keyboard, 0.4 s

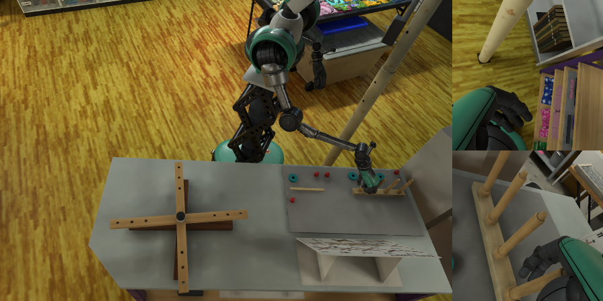R 744 1169 683, -1 100 0, 71 1 -70, 27, tips 15 26 124, 23 69 125, 6 68 125, -10 40 66, -21 39 59. L 639 1131 1346, -28 41 -87, -70 -70 -11, 52, tips 15 -13 124, 21 -80 125, 4 -81 125, -12 -80 121, -27 -83 110. Base. Camera 2077, 6 80 59, 100 -8 0

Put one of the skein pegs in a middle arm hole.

R> f1 z4 thumb 0 -2 1 middle 0 0 1 little 0 0 1
